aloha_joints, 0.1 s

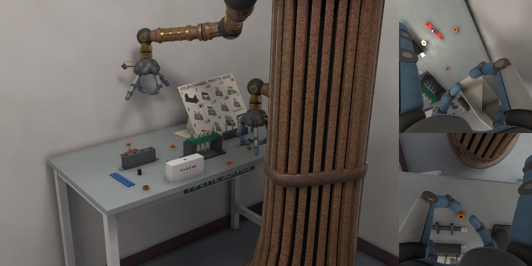R joints 62 9 -114 100 8 -96 -21, 397 57 43, 0 0 -100, 28 96 0, 31, tips 0 -25 162, 146 0 157, 0 26 163, -146 0 157. L joints -18 67 93 83 -67 -85 152, 682 518 249, 0 0 -100, 77 64 0, 32, tips 0 25 163, 144 0 159, 0 -26 163, -146 0 158. Torso joints 589. Base. Camera -1631 800 909, 91 -21 -35, -23 -97 -1
[-0.311, 1.169, 1.626, 1.457, -1.170, -1.477, 2.655, 0.16, 0.000, 0.025, 0.163, 0.144, 0.000, 0.159, 0.000, -0.026, 0.163, -0.146, 0.000, 0.158, 1.080, 0.162, -1.988, 1.749, 0.147, -1.680, -0.361, 0.16, 0.000, -0.025, 0.162, 0.146, 0.000, 0.157, 0.000, 0.026, 0.163, -0.146, 0.000, 0.157, 0.589, 0.000, 0.000, 0.000]

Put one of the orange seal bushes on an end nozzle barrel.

[-0.311, 1.169, 1.626, 1.457, -1.170, -1.477, 2.655, 0.16, 0.000, 0.025, 0.162, 0.147, 0.000, 0.157, 0.000, -0.025, 0.163, -0.146, 0.000, 0.158, 0.970, 0.122, -1.828, 1.714, 0.117, -1.683, -0.707, 0.16, 0.000, -0.025, 0.162, 0.146, 0.000, 0.158, 0.000, 0.026, 0.163, -0.146, 0.000, 0.158, 0.589, 0.000, 0.000, 0.000]
